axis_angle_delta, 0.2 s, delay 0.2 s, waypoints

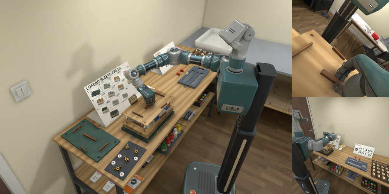R 503 -12 163, -4 3 -100, -97 24 4, 7, tips 16 36 123, 23 58 125, 7 58 125, -10 43 56, -22 41 51. Base. Camera 252 1055 1062, 19 -77 -61, -97 -24 0

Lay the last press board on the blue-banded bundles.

position: 0.0 0.0 0.0; gripper: 0.0; thumb: 0.1 1.6 -0.6; index: -0.1 -0.8 -0.3; middle: -0.1 -0.8 -0.4; ring: 0.0 0.0 0.0; little: 0.0 0.0 0.0
base: 0.0 0.0 0.0
